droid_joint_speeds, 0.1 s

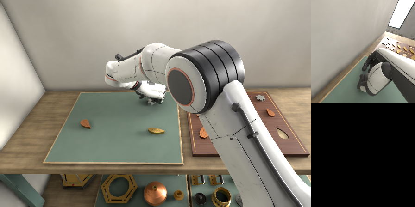R joints -48 44 76 -71 73 124, 674 422 30, 38 20 -90, 46 -89 0, 3, tips 24 48 155, 27 84 157, 8 62 106, -14 57 94, -30 55 85. Torso joints 377. Base. Camera -35 213 605, 74 19 -65, 22 -97 -4

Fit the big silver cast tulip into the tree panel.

[0.11, -0.36, 0.51, 0.13, -0.66, -0.50, 0.85, 0.000, -0.045, 0.005, -0.006, 0.036, 0.000, 0.000, 0.000, 0.000, 0.000, 0.000, 0.000, 0.000, 0.000, 0.000, 0.000, 0.000, 0.000, 0.00]
